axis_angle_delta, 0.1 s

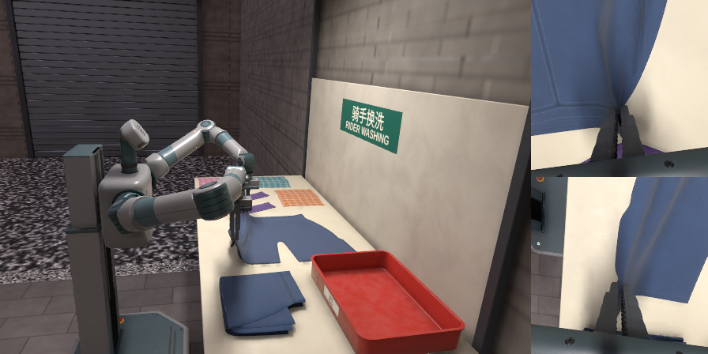R 469 -195 108, 0 0 -100, 100 0 0, 7. L 568 190 64, 0 0 -100, -100 0 0, 7. Base. Camera 304 -1551 775, 20 94 -29, 98 -19 4

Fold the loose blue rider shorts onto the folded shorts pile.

right position: 2.3 0.1 4.0; rotation: -0.81 -0.58 0.00 0.3; gripper: 0.8
left position: 1.1 0.0 1.8; rotation: 0.97 -0.07 0.24 0.1; gripper: 0.8
base: 0.0 0.0 0.0
